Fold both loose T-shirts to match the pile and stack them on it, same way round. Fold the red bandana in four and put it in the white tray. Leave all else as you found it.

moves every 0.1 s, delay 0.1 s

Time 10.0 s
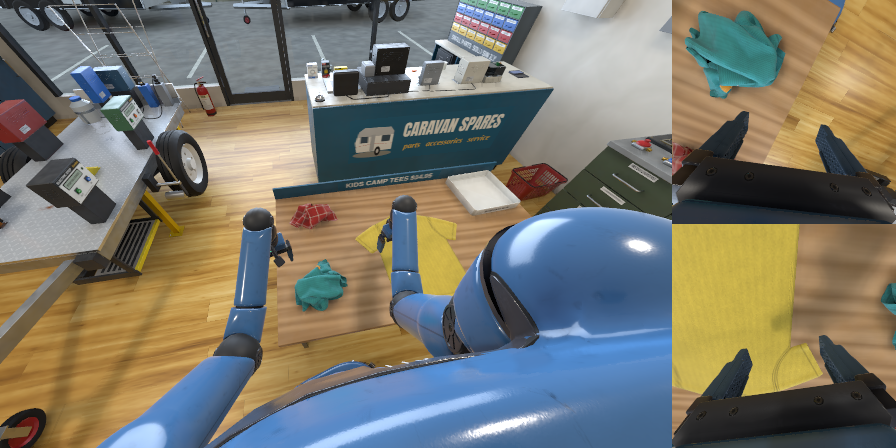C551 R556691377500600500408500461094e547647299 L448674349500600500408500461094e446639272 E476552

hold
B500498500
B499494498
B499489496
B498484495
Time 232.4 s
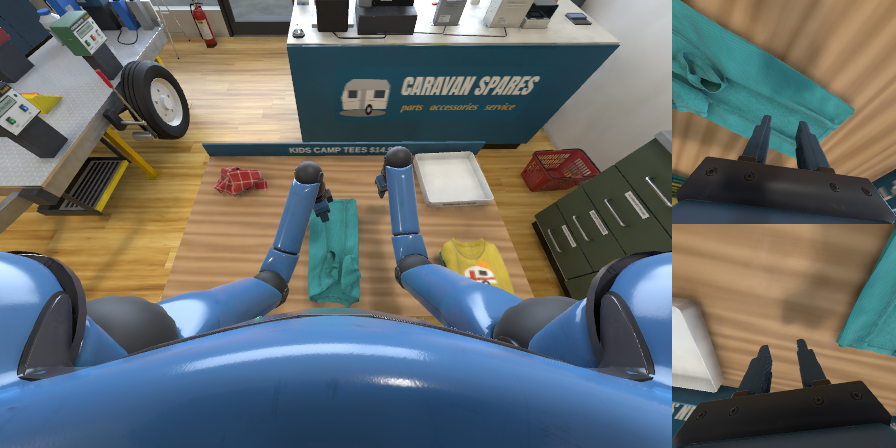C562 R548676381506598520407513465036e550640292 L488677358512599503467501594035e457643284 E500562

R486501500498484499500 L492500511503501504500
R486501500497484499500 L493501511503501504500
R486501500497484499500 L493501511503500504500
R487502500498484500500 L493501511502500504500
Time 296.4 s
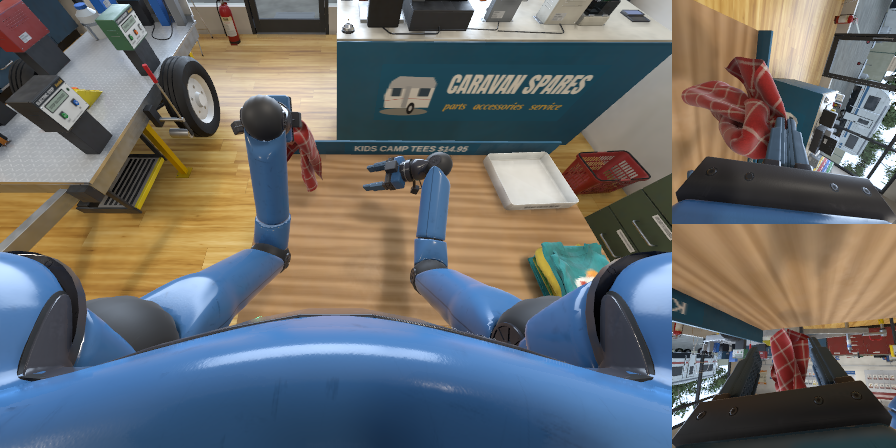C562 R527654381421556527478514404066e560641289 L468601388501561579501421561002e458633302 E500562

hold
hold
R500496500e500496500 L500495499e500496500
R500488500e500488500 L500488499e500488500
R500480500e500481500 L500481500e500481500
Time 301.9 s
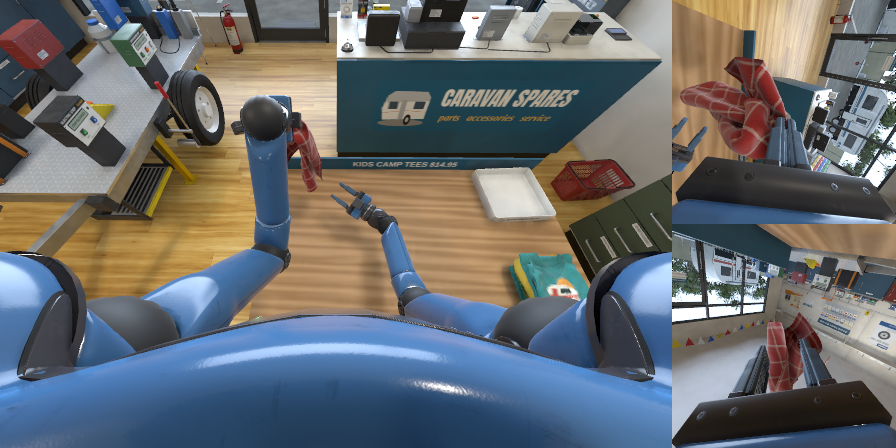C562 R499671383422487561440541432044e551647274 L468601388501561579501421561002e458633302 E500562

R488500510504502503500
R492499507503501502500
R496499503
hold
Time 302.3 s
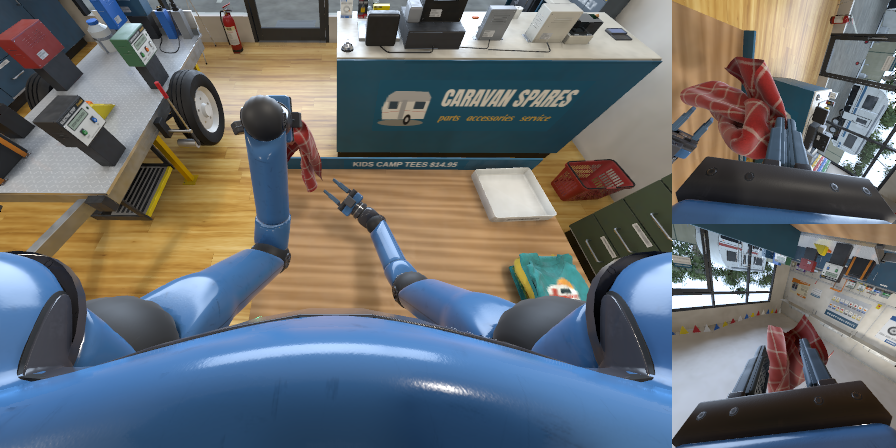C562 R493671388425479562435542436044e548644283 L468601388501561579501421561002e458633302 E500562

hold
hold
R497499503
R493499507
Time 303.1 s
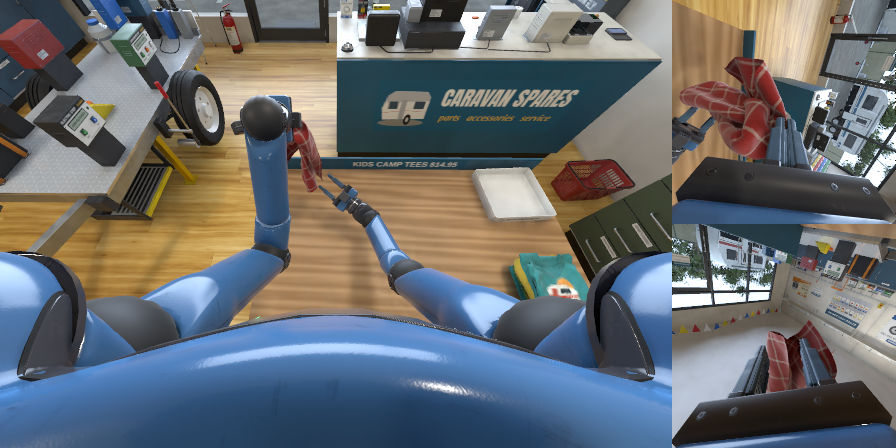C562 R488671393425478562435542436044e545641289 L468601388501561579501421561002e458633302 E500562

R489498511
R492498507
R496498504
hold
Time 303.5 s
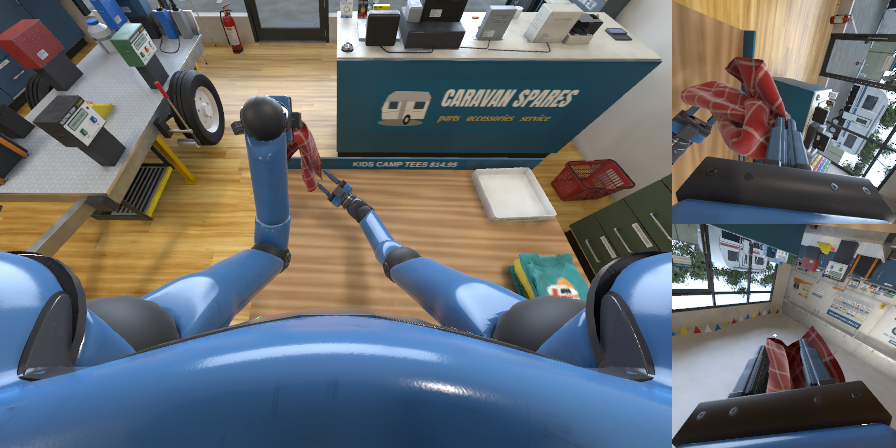C562 R484670397425479563435541437044e542637296 L469601388501561579501421561002e458633302 E500562

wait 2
R500500499500500500489
hold
R500500500
hold
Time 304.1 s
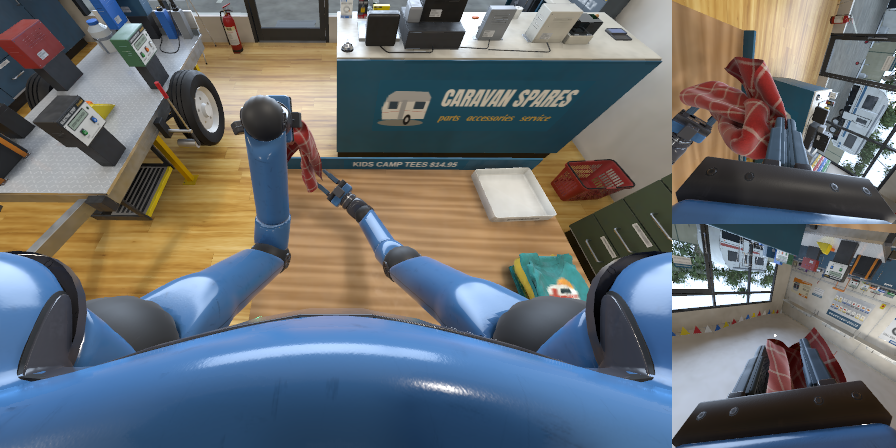C562 R483670398425479563435541437042e542636297 L468601388501561579501421561002e458633302 E500562

hold
hold
R500499500500500500489
hold
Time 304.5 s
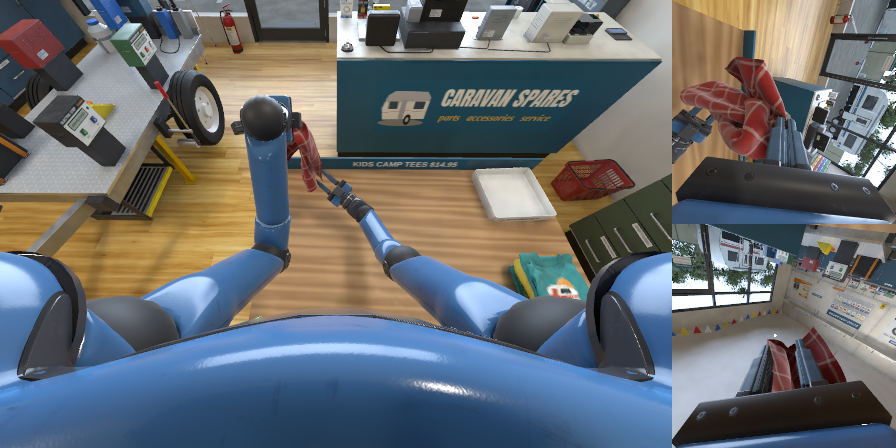C562 R483670398425479563435541437026e542636297 L468601388501561579501421561002e458633302 E500562

R500500499
hold
R500500500500500500489
hold
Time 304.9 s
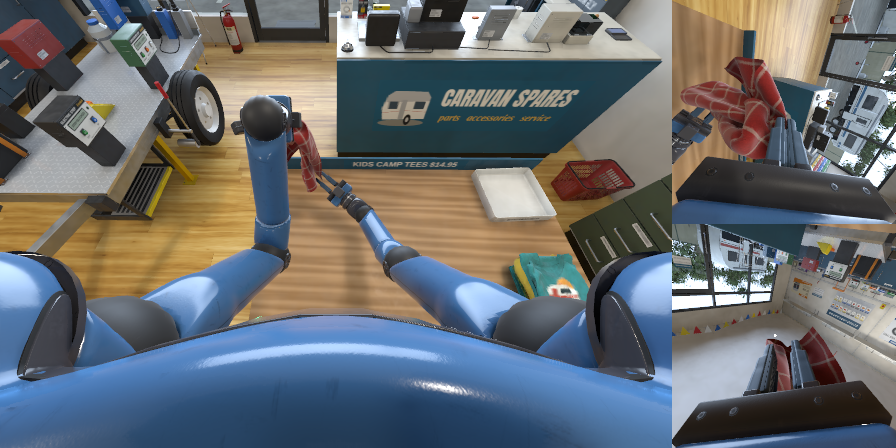C562 R483670398425479563435541437015e542636297 L468601388501561579501421561002e458633302 E500562

hold
hold
R500499499500500500494
R500499499500500500494
hold
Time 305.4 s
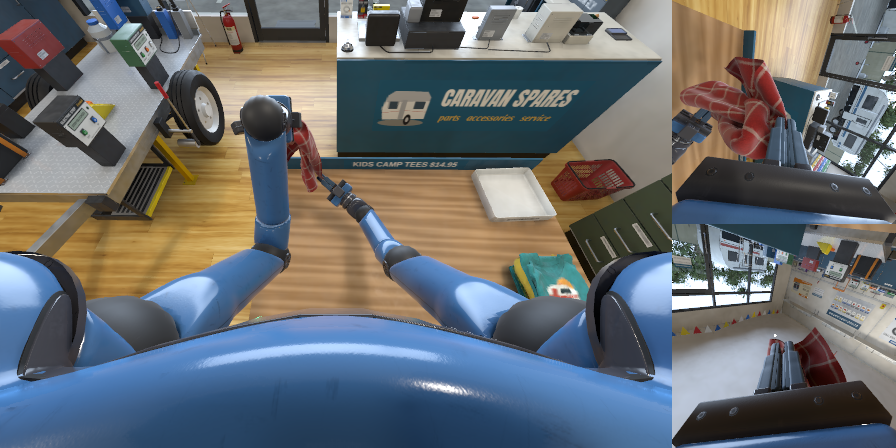C562 R483670398425479563435541437006e542636297 L468601388501561579501421561002e458633302 E500562

hold
hold
R500500500500500500490
hold
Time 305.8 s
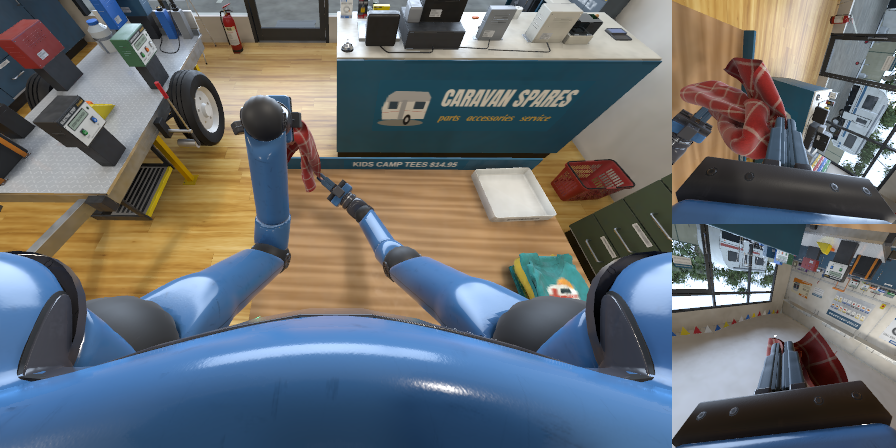C562 R483670398425479563435541436005e542636297 L468601388501561579501421561002e458633302 E500562

hold
hold
hold
hold
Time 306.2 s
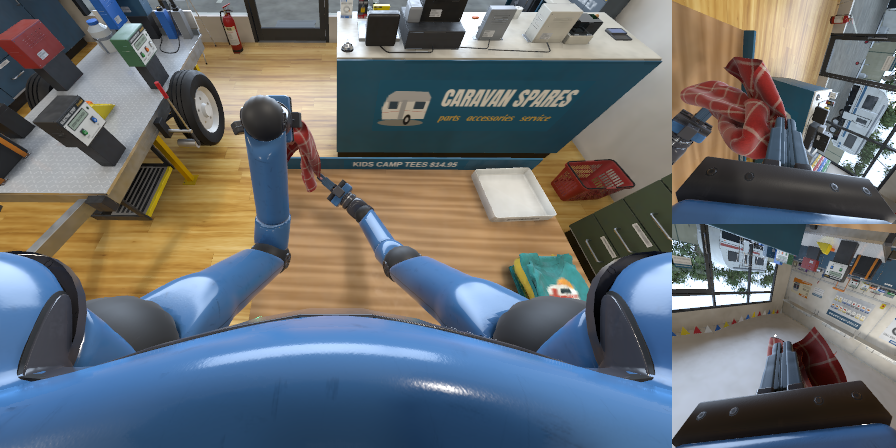C562 R483670398425479563435541437002e542636297 L468601388501561579501421561002e458633302 E500562

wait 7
R504499499500500498500 L500501499
R509498498499500495500 L500502498499500500500
R515496497498501493500 L500503498
R520495496497502491500 L500504497499500500500
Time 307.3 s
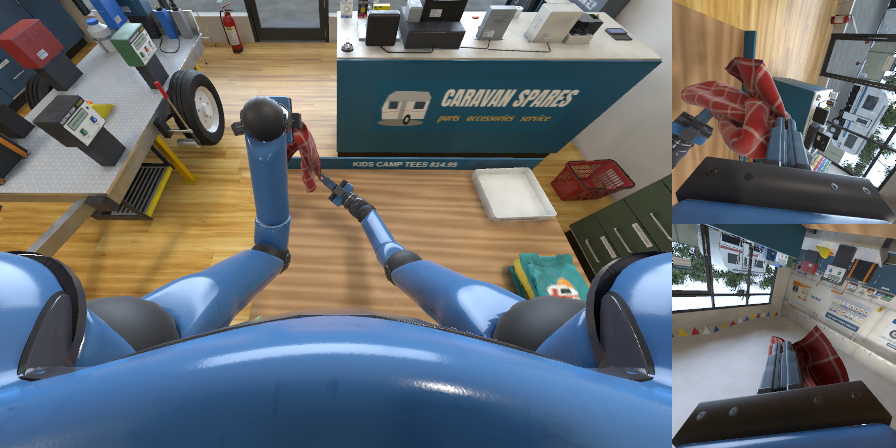C562 R485670397425482563436543436002e544638293 L469601388501562579501421562002e458633301 E500562

R525493495497503488500 L500506496498500500500
R528491494497503486500 L499507496497500500500
R529489494496503485500 L499508496497500500500
R529488494495503485500 L499509496497500500500
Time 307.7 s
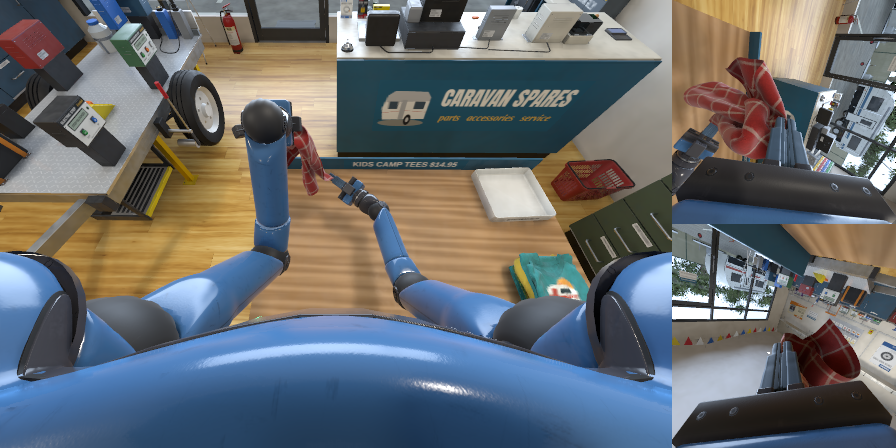C562 R496667395425499567442551436002e549645280 L468604387501564577501423564002e457634301 E500562

R527487493495504485500 L499508496497500500500
R526486493496504484500 L499508496497500500500
R525485493496503484500 L499508496498500500500
R524484493495503484500 L499508496498500500500
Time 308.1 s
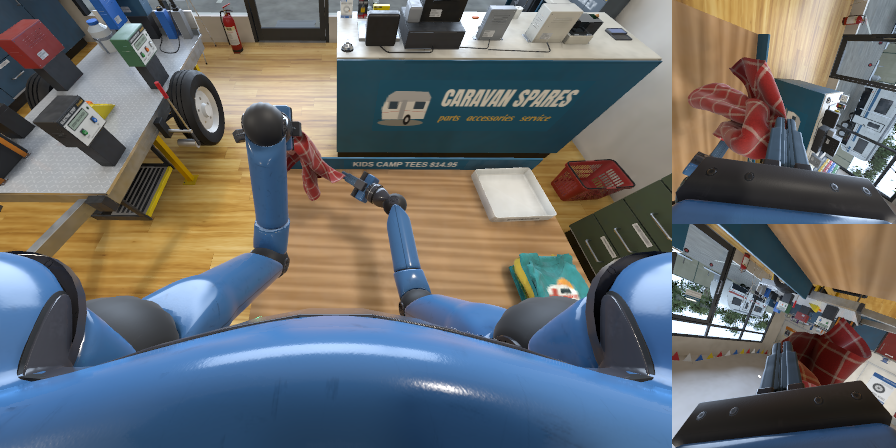C562 R508661392432520570451559435002e552648271 L468608385501567574501426567002e457635299 E500562

R523484494495504484500 L500508497497500500500
R521484493495503484500 L500508497497500500500
R520483493495503484500 L499508496497500500500
R520481493495503484500 L499508496497500500500
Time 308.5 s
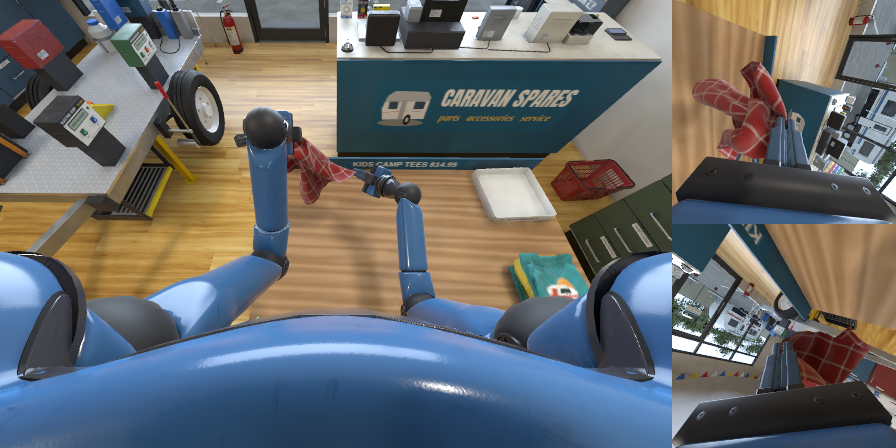C562 R518654389443541571463564433002e553648269 L468611384501570571501429570002e456636298 E500562

R519480493495503484500 L499508496497500500500
R517480493495503484500 L500508496497500500500
R515479492495503484500 L500508496498500500500
R514479492495503484500 L500508496498500500500
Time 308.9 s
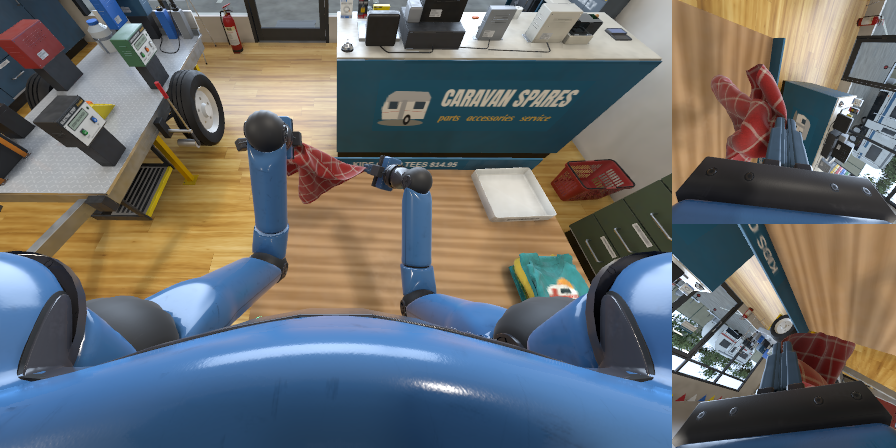C562 R527645386459558570474567430002e553647273 L467615382501573568501432573002e456637297 E500562

R513477492495503484500 L499508496497500500500
R512476492495503484500 L499508496497500500500
R510476492495502484500 L499508496497500500500
R508476493495502485500 L499508496497500500500
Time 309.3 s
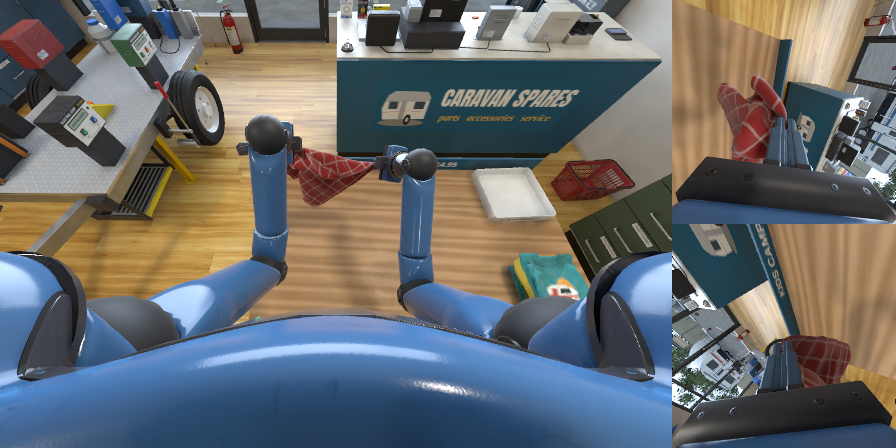C562 R534635382478570567486566426002e551645281 L467619380501576565501435576002e455638295 E500562

R505477493496502486500 L499507497498500500500
R503481494496502488500 L500506498498500500500
R502486496497501491500 L500504498
R502490497498501494500 L500502498
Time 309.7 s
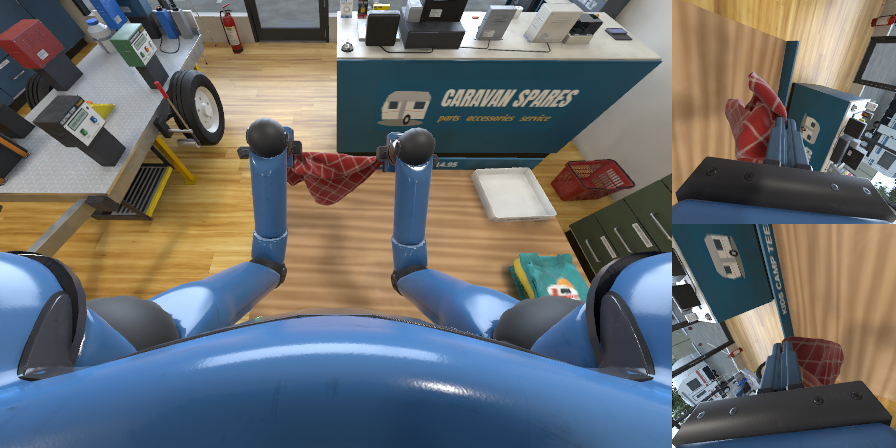C562 R537625379497578563497563422002e546640291 L467622379501579562501438579002e455639294 E500562

R501494498 L500501499
hold
hold
hold
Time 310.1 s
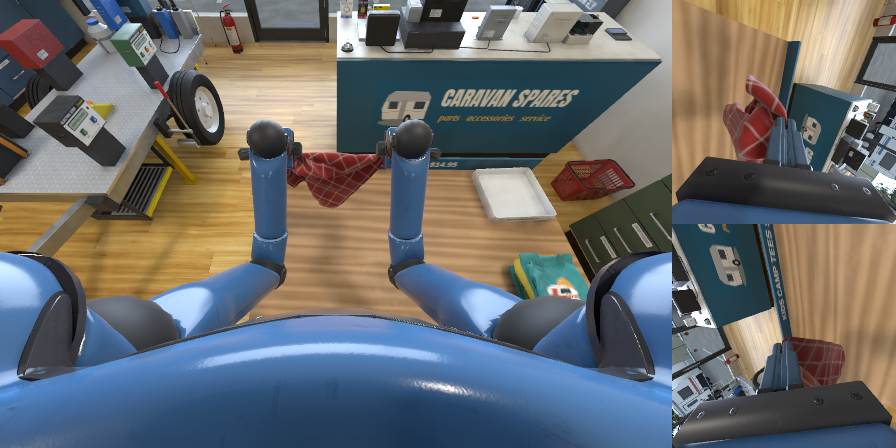C562 R537623378501579562499562422002e546639292 L467623379501579562501438579002e455639293 E500562

hold
hold
hold
hold
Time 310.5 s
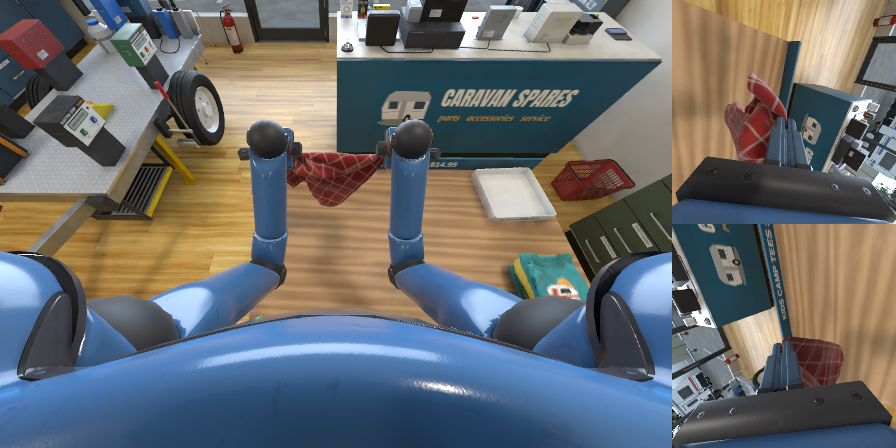C562 R537623378500578562499562422002e546639292 L467623379501579562501438579002e455639293 E500562

hold
hold
hold
hold
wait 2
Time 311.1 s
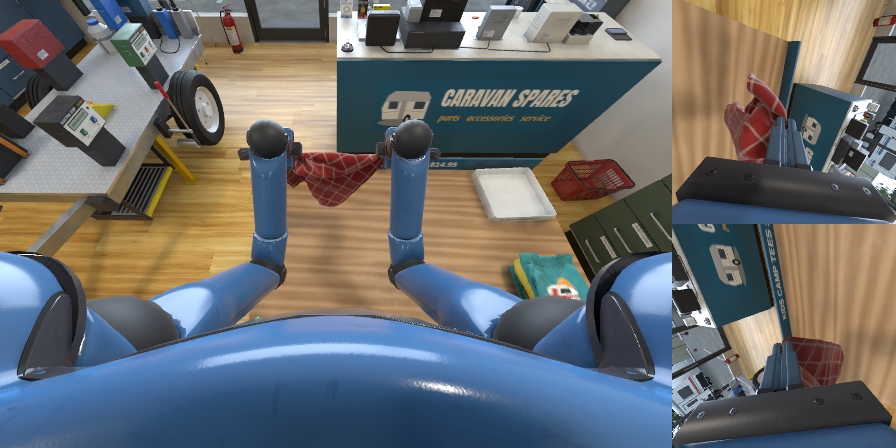C562 R537623378500578562499562422002e546639292 L467623379501579562501438579002e455639293 E500562

hold
hold
R500498500 L501503500500500498500
R499495501501500499500 L501506501500501495500
R498493502502500499500 L501510503501502492500
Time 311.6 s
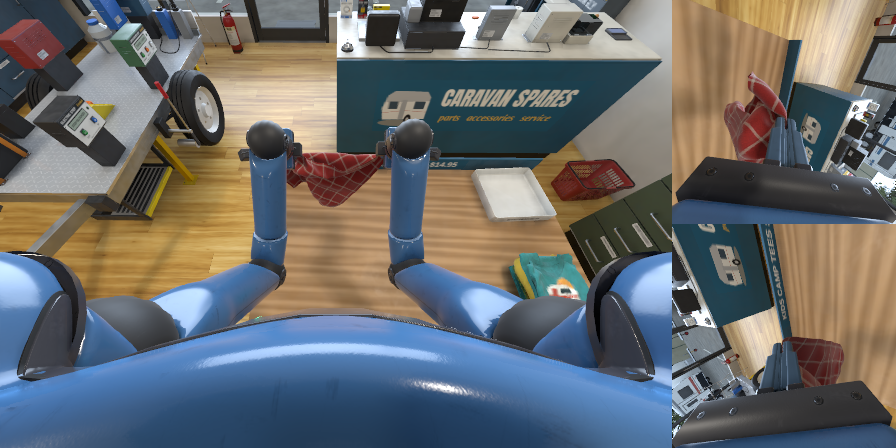C562 R537622378501578562499562422002e545639293 L467624379503579562500438579002e455639293 E500562

R497491502503499500500 L502513504501502489500
R496488502504499500500 L504517505501502487500
R496486502504500500500 L506518506502502485500
R497485503504500500500 L508519506502502483500
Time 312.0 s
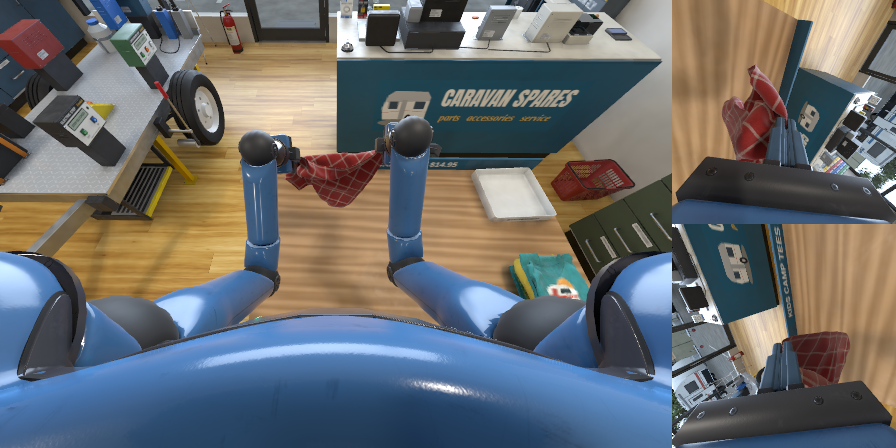C562 R536618379501575566500566425002e545638294 L469630381518576563491438578002e451642289 E500562

R497484503505500500500 L509518506502503483500
R497485503505500500500 L511516506503503483500
R496486503505500500500 L513516505502502483500
R496485503505500500500 L514515505502502483500
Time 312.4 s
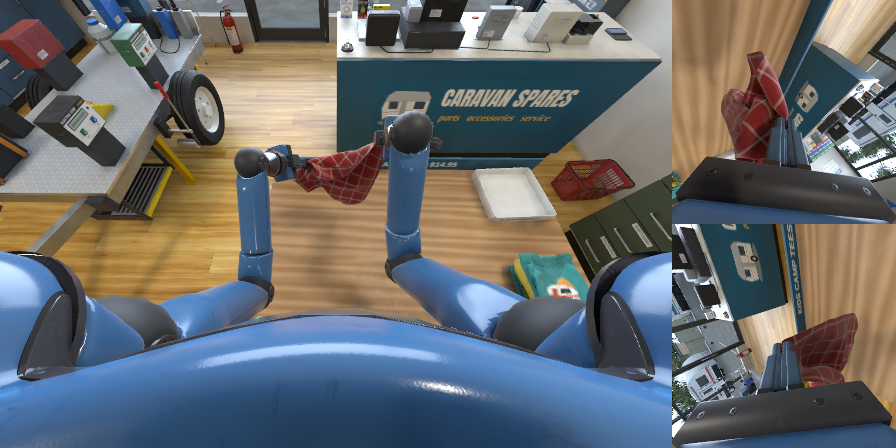C562 R535612381501571571500571429002e543637296 L473638384539566564478439577002e447645282 E500562

R496485502505500500500 L515514506503503483500
R497485503504500500500 L516513505502503483500
R497485503504500500500 L517512505502502483500
R496485503505500500500 L518511506502502484500
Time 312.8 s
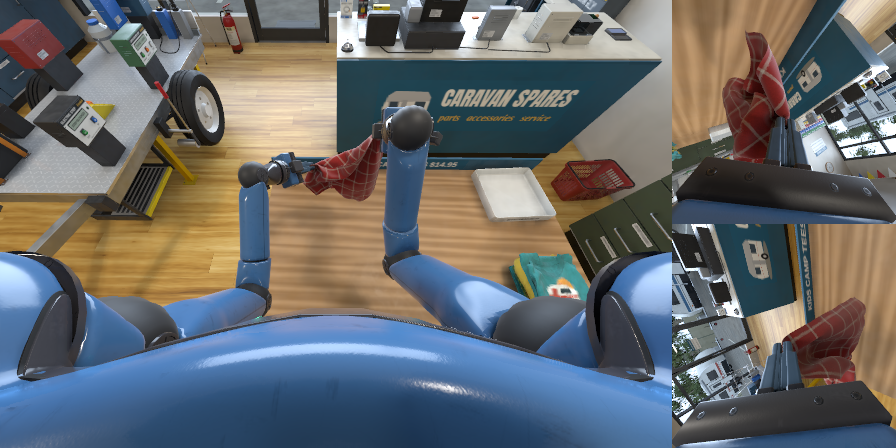C562 R533605382501566575500575434002e542636298 L480644386557552563466445576002e446646277 E500562

R496485503505500500500 L519511505502503484500
R497485503505500500500 L521509505503503483500
R497485503505500500500 L522509505503502483500
R496485502504500500500 L523508505502502483500
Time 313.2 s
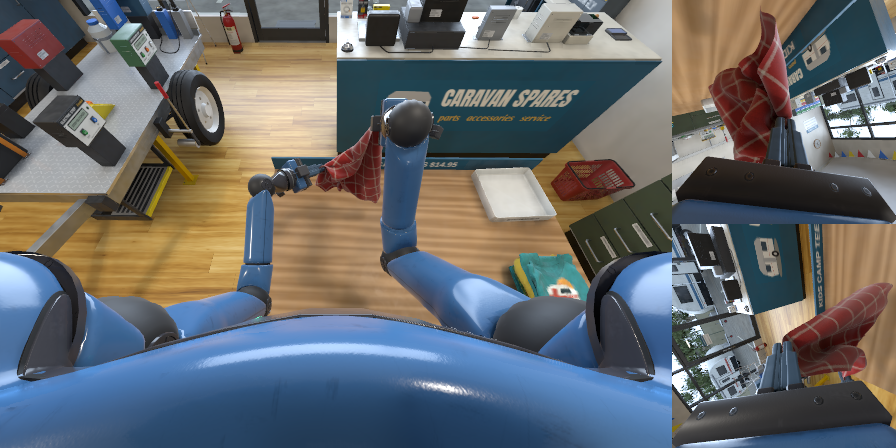C562 R531599383501560580500580440002e540634300 L489649389571534562456452576002e446647275 E500562

R496485502504500500500 L524506504502503483500
R496485503505500500500 L525504504502503484500
R497486503505500500500 L525503505502502484500
R497487503504500500500 L523502504502502486500
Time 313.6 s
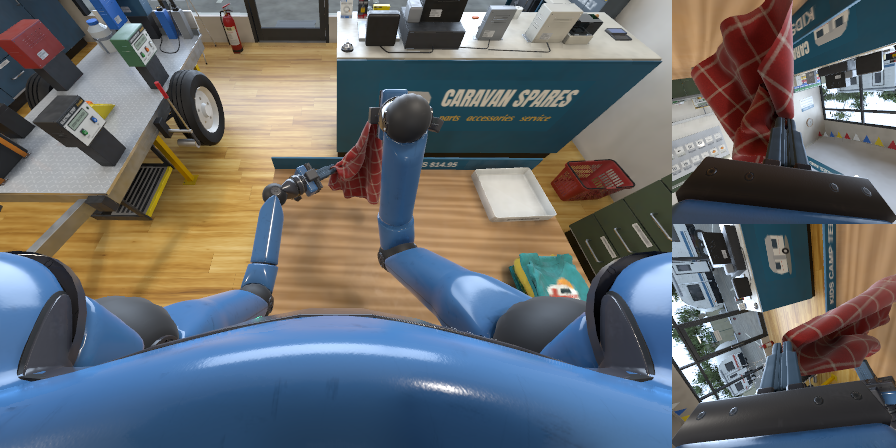C562 R530592385501554584500584446002e539632302 L500652391579513560448463577002e447647276 E500562

R497489502503500500500 L519501502501502488500
R498492501503500500500 L515500502501501491500
R499495501 L510500501501501494500
R500497500 L505499500
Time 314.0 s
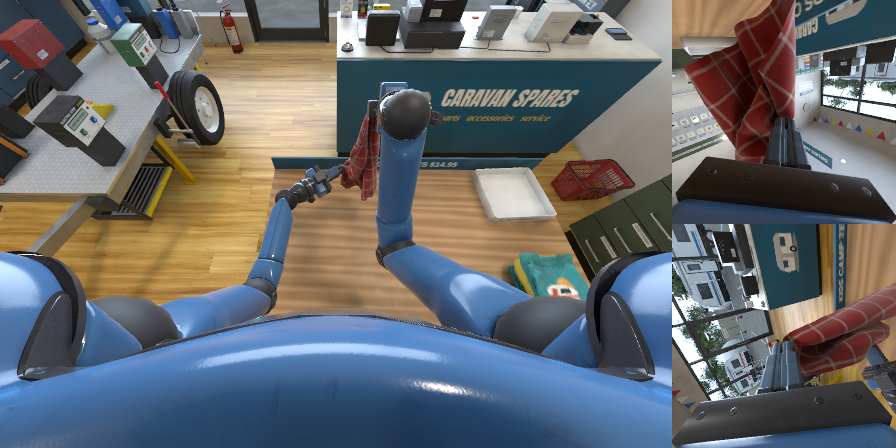C562 R529588386501551586500586449002e537631303 L507653392581499558444470577002e449646279 E500562

L501499500500500499500
hold
L500500499
hold
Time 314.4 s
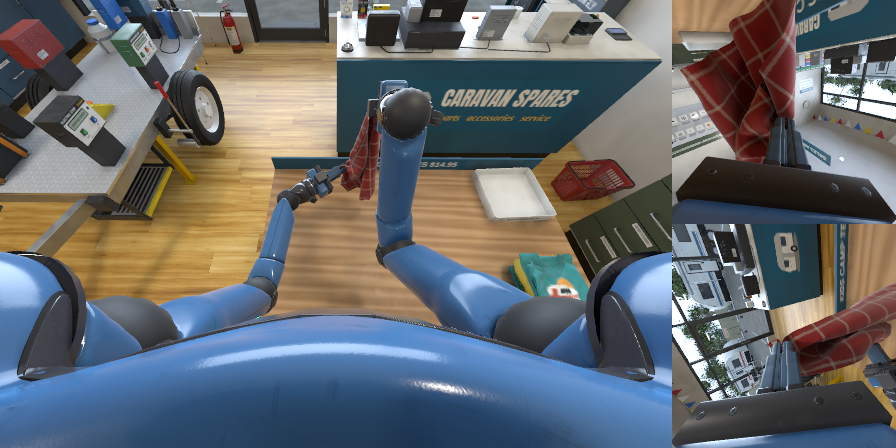C562 R529588386501550586500586450002e537631303 L508652393581497558444471578002e449645280 E500562

hold
L500500500500500500540
L500500500500500500540
L500499500500500500540
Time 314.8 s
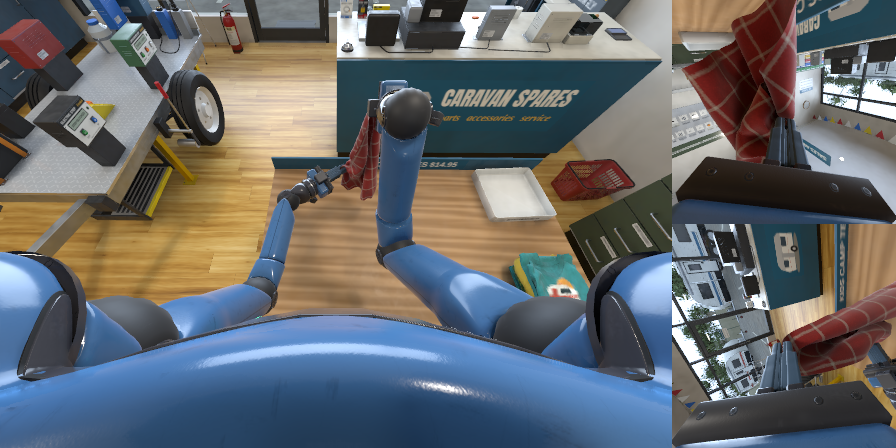C562 R529588386501550586500586450002e537631303 L508653392581497558444471578002e449645280 E500562

L500499500500500500540
L500500500500500500537
hold
hold
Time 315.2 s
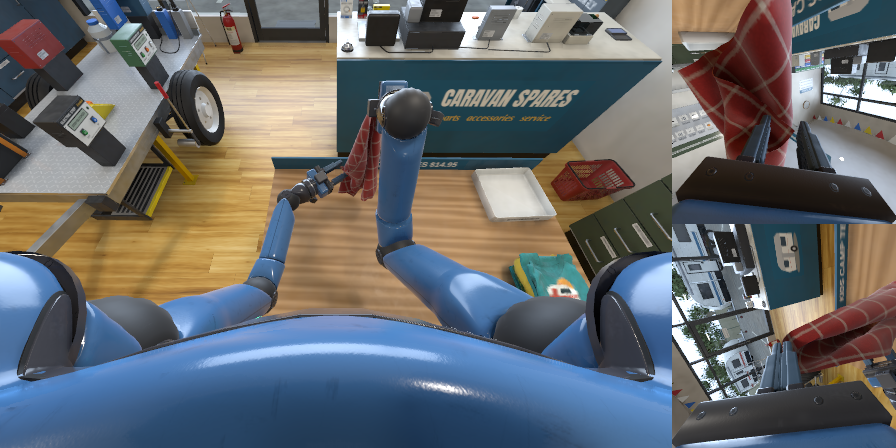C562 R529588386501550586500586450002e537631303 L508653393581498558444471578042e449645280 E500562

hold
L499499498
L496499496
L492500494
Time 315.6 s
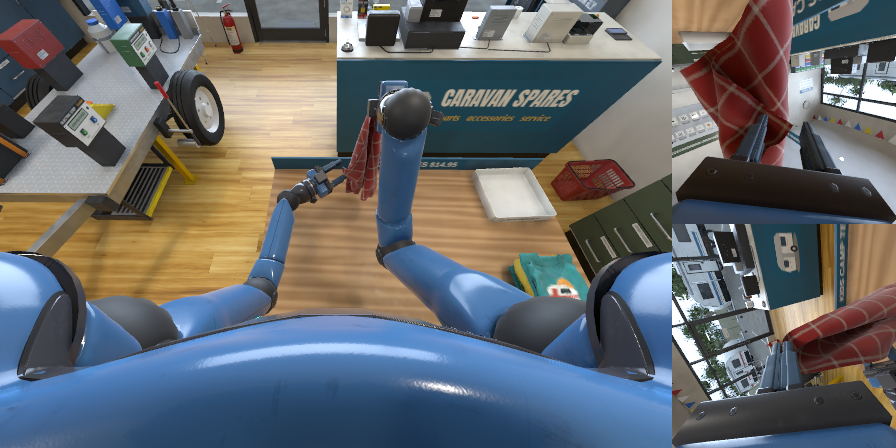C562 R529588386501550586500586450002e537631303 L508652392581498558444471578046e449645279 E500562

L489500492
L489500492
L491500493
L494500495
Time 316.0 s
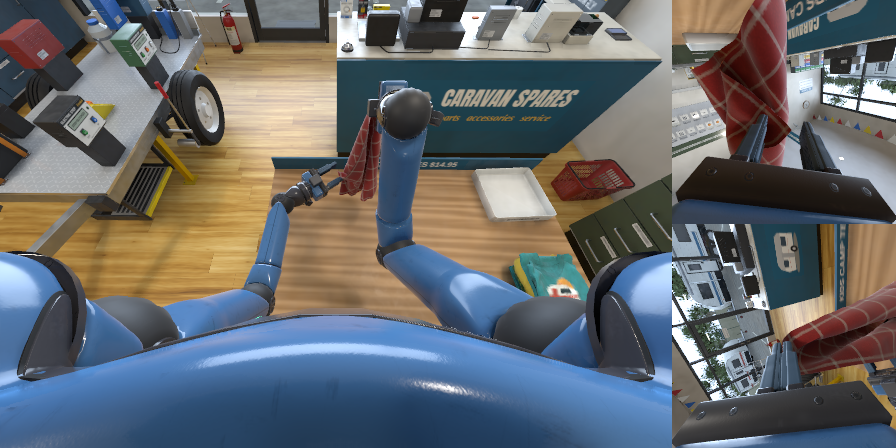C562 R529588386501550586500586450002e537631303 L503653389581498558444471578046e448647276 E500562

L497499497
hold
L500500500
hold
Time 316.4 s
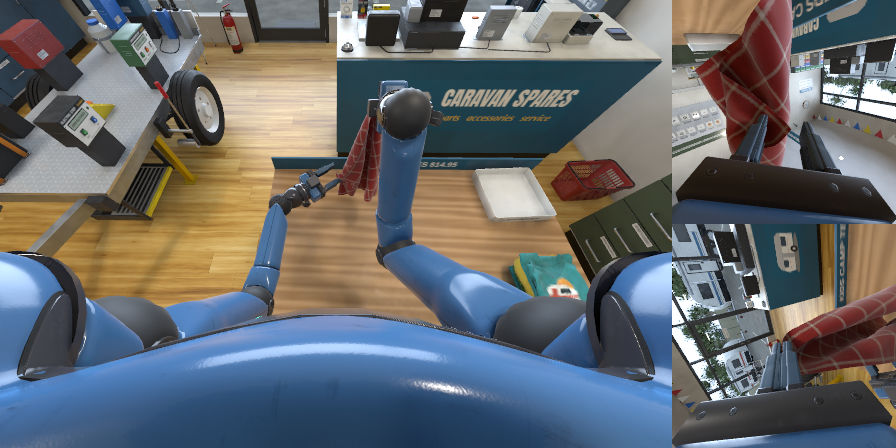C562 R529588386501550586500586450002e537631303 L502653388581498558444471578046e447647274 E500562

hold
hold
hold
hold
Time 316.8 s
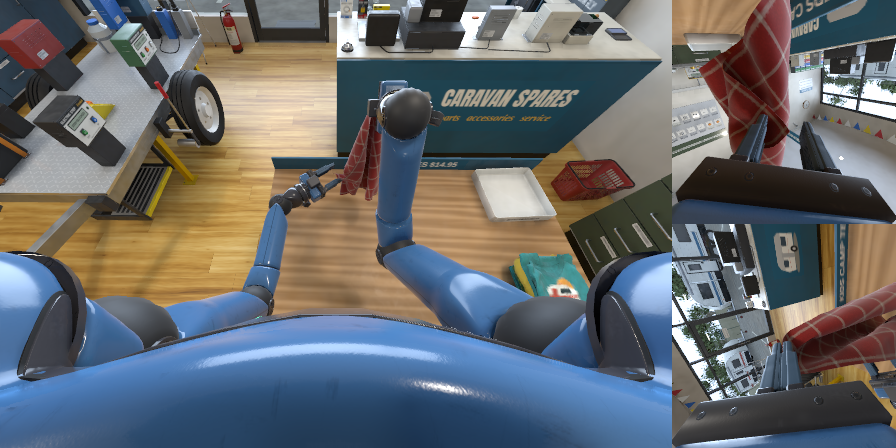C562 R529588386501550586500586450002e537631303 L502653388581498558444471578046e447647275 E500562

hold
hold
hold
hold
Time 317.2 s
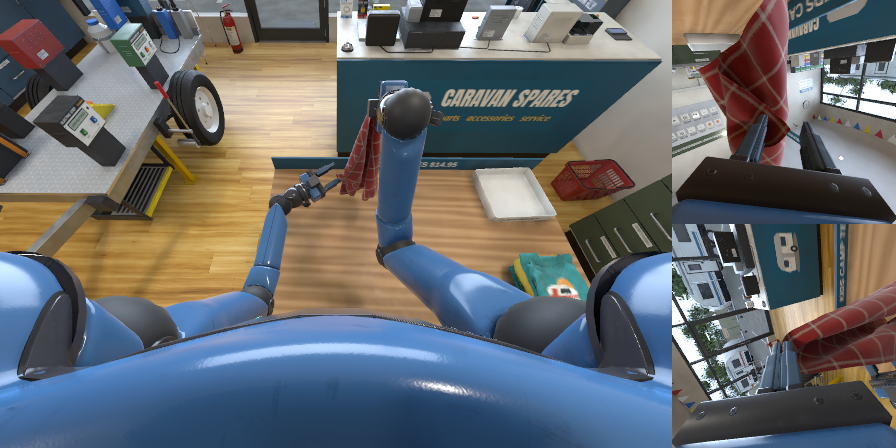C562 R529588386501550586500586450002e537631303 L502653388581498558444471578046e447647275 E500562

hold
hold
hold
hold
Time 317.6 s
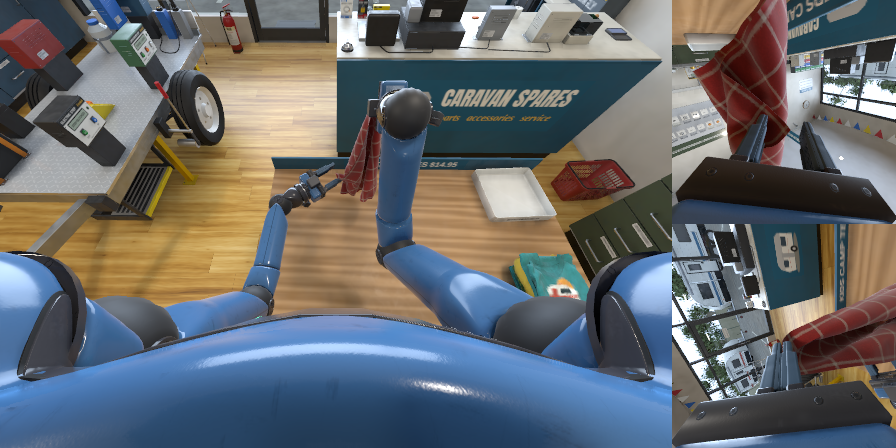C562 R529588386501550586500586450002e537631303 L502653388581498558444471578046e447647275 E500562

hold
hold
hold
hold
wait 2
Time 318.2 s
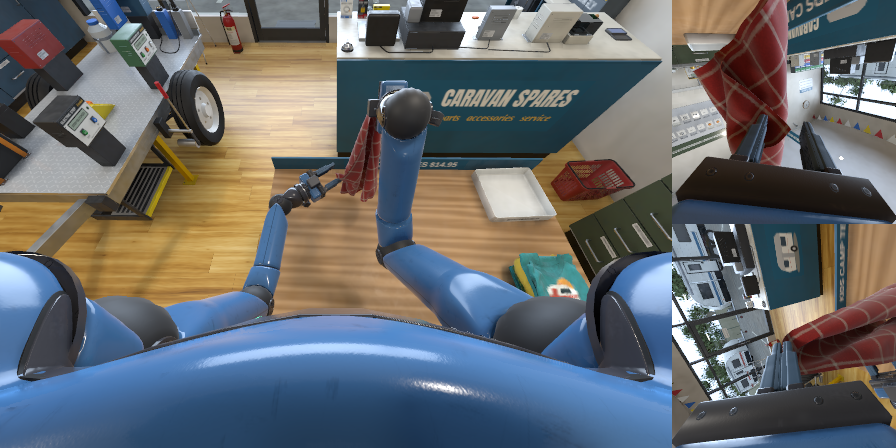C562 R529588386501550586500586450002e537631303 L502653388581498558444471578046e447647275 E500562

hold
hold
hold
hold
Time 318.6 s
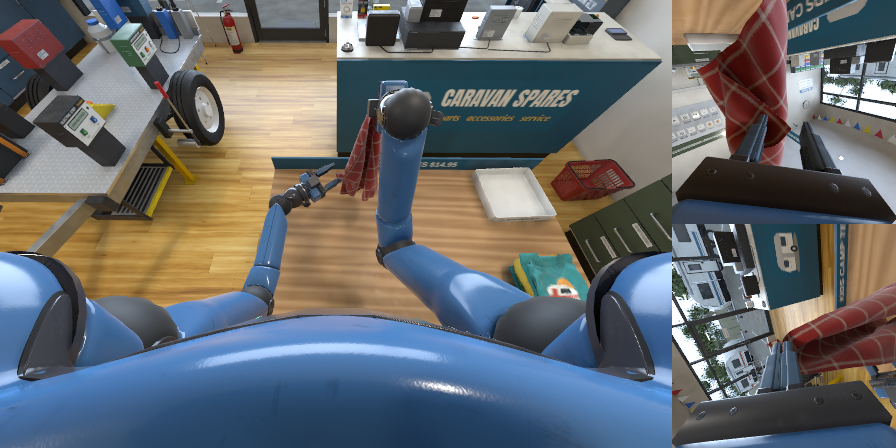C562 R529588386501550586500586450002e537631303 L502653388581498558444471578046e447647275 E500562

hold
hold
hold
hold
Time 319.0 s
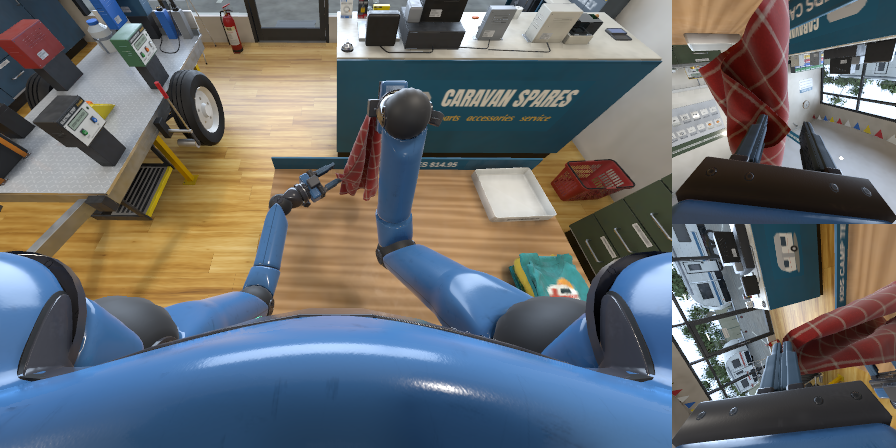C562 R529588386501550586500586450002e537631303 L502653388581498558444471578046e447647275 E500562

hold
hold
hold
hold
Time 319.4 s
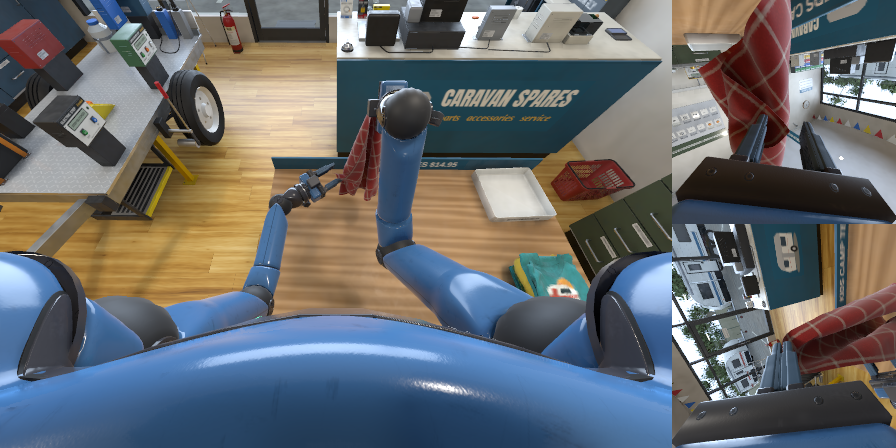C562 R529588386501550586500586450002e537631303 L502653388581498558444471578046e447647275 E500562

L497501498
L494503495
L491508493
L491512493
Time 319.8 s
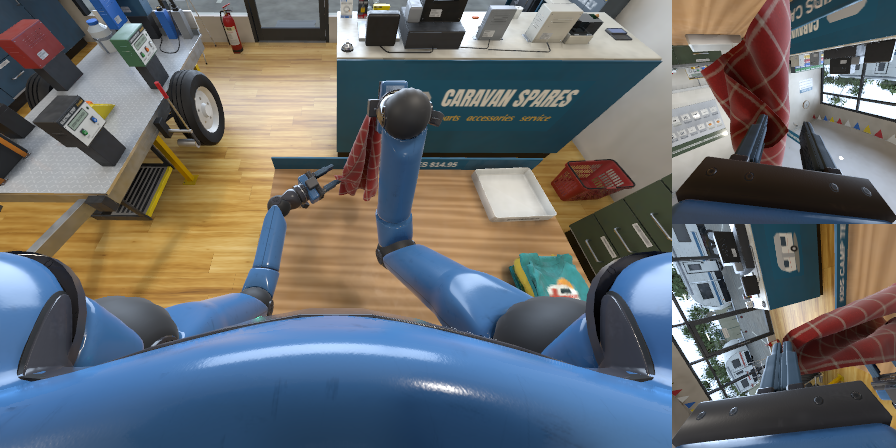C562 R529588386501550586500586450002e537631303 L500654387581497558444471578046e447647274 E500562

L493515495500499500500
L495517496
L497518497501499500500
L498517498501499499500
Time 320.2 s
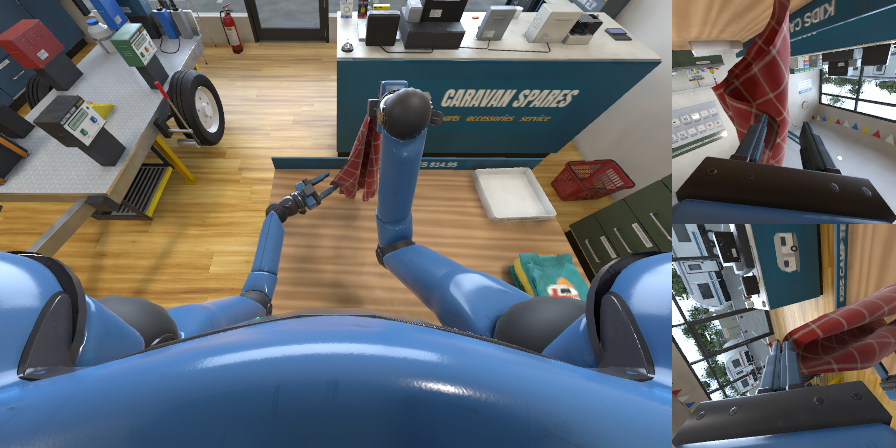C562 R529588386501550586500586450002e537631303 L497661385581497559443471577046e446648272 E500562

L498514499
L499510500
L500505500
hold
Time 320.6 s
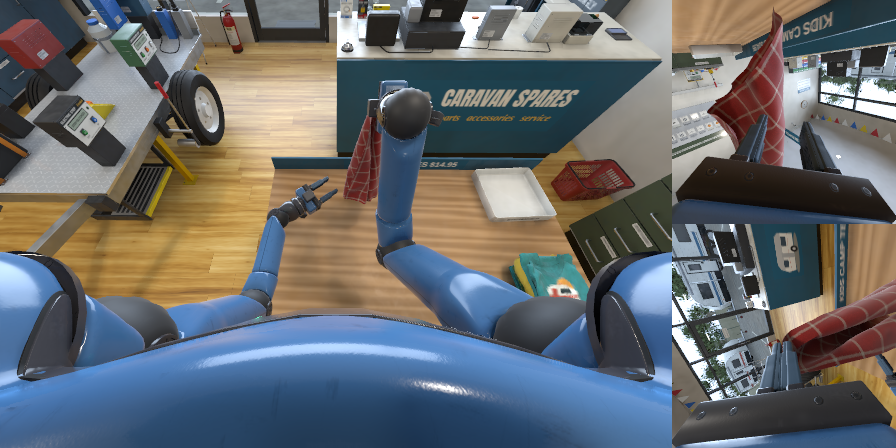C562 R529588386501550586500586450002e537631303 L497666384580496559442471576046e446648272 E500562

hold
hold
hold
hold
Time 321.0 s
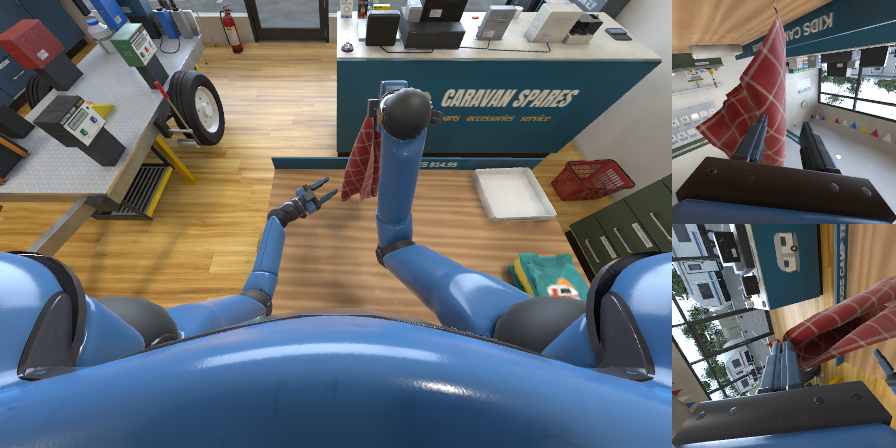C562 R529588386501550586500586450002e537631303 L497667384580496559442471576046e446648272 E500562

hold
hold
hold
hold
